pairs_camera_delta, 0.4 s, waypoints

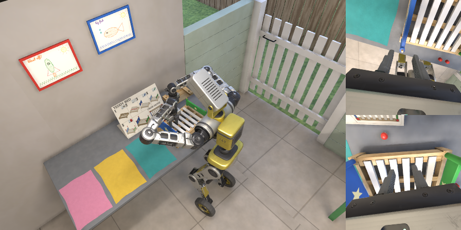R 11 -66 1980, 8 66 75, 60 -63 49, 40. L 7 63 1728, 7 66 75, 72 -55 42, 45. Base. Camera 1606, -7 -66 -75

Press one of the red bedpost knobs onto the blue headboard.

R: position x=-87 y=+39 z=+53 rotation rx=+0.0 ry=-2.6 rz=-3.0 | L: position x=+0 y=+0 z=+0 rotation rx=+0.0 ry=+0.1 rz=-0.1
